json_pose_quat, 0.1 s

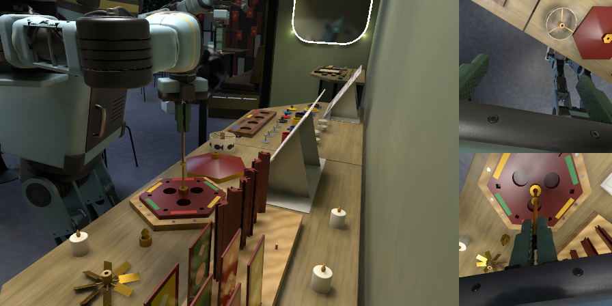R 321 -142 220, 0 0 -100, 87 49 -1, 5. L 362 363 390, 0 0 -100, 0 -100 0, 110. Base. Camera 484 -916 468, -5 93 -37, 100 7 4
{"right": {"position": [0.321, -0.142, 0.220], "rotation": [0.001, -0.505, -0.863, 0.002], "gripper": 0.005}, "left": {"position": [0.362, 0.363, 0.390], "rotation": [0.001, -1.000, 0.000, 0.000], "gripper": 0.110}, "base": [0.000, 0.000, 0.000]}

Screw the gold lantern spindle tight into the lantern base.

{"right": {"position": [0.321, -0.140, 0.219], "rotation": [-0.002, -0.702, -0.712, 0.004], "gripper": 0.000}}
